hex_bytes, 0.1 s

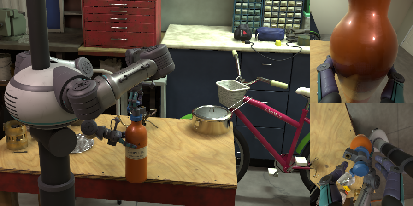R -57 589 1498, 0 100 0, -34 0 -94, 47, tips 0 -30 96, 8 29 97, -8 29 97. L -60 728 1499, 97 21 -12, -13 0 -99, 74, tips 0 43 96, 8 -42 97, -8 -42 97. Camera 892, 0 36 93, 100 -1 0

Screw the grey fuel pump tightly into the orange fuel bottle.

8007FE8277FE8007526CF800800800800800800800800800800800800800800800491800800800800800800800800800
